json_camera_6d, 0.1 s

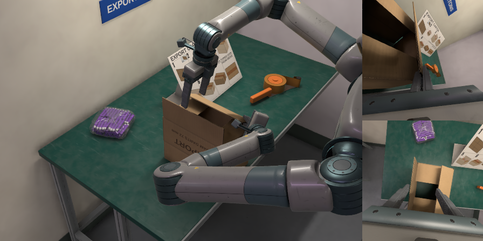R 45 -81 1439, -14 68 72, 65 -49 59, 90. L 242 -4 1524, -5 -27 96, 35 -91 -24, 3. Base. Camera 1204, 0 -77 -64
{"right": {"position": [0.045, -0.081, 1.439], "rotation": [-0.751, -0.546, 0.371, 0.645, -0.489, 0.587], "gripper": 0.090}, "left": {"position": [0.242, -0.004, 1.524], "rotation": [-0.937, -0.321, -0.137, 0.346, -0.908, -0.235], "gripper": 0.003}, "base": [0.000, 0.000, 0.000]}

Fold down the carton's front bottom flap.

{"right": {"position": [0.057, -0.047, 1.438], "rotation": [-0.752, -0.543, 0.374, 0.645, -0.489, 0.587], "gripper": 0.090}, "left": {"position": [0.241, -0.003, 1.525], "rotation": [-0.944, -0.310, -0.117, 0.330, -0.908, -0.260], "gripper": 0.000}, "base": [0.000, 0.000, 0.000]}
